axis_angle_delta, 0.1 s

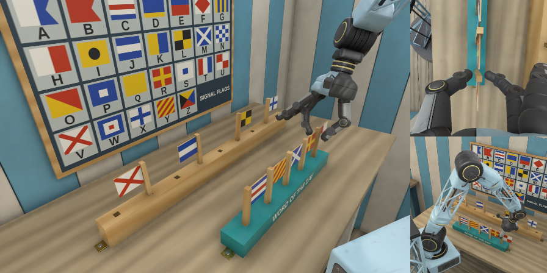R 526 -84 128, -7 34 -94, 91 40 7, 26, tips 0 -26 176, 30 118 163, 0 23 178, -30 119 162. Base. Camera 8 474 476, 83 -31 -46, -37 -93 -4

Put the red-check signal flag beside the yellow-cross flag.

position: 0.0 0.0 0.9; gripper: 3.6; thumb: 0.0 -0.6 0.0; index: 0.0 0.5 -0.4; middle: 0.0 0.7 0.0; ring: 0.0 0.6 -0.4
base: 0.0 0.0 0.0
